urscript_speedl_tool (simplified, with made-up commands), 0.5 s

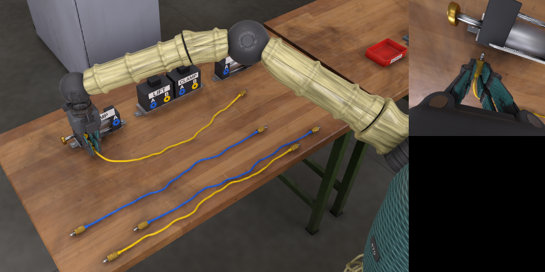R -343 1019 941, 1 100 -1, 80 -1 60, 14. Camera 1069, 1 72 69, 100 -1 0

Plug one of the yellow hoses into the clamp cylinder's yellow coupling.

speedl(in_tool([0.032, 0.000, -0.001, 0.00, 0.00, 0.00]), a=5)
rq_move(255)
